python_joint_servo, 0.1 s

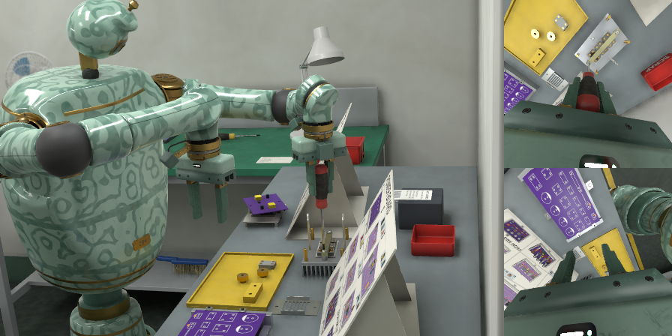R joints 108 28 -92 110 -115 110 -43, 418 -83 245, -1 0 -100, -100 1 1, 50. L joints 82 39 -65 96 132 -137 -115, 505 216 210, -2 0 -100, 64 77 -1, 29. Torso joints 334. Base. Camera 1280 -1210 754, -53 80 -29, 84 53 -8
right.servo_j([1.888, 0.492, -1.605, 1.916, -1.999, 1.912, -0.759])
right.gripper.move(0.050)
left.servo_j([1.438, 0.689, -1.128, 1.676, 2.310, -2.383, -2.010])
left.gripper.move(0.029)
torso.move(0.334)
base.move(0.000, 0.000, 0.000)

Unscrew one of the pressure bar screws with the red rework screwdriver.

left.servo_j([1.423, 0.694, -1.122, 1.683, 2.288, -2.361, -1.992])
left.gripper.move(0.019)
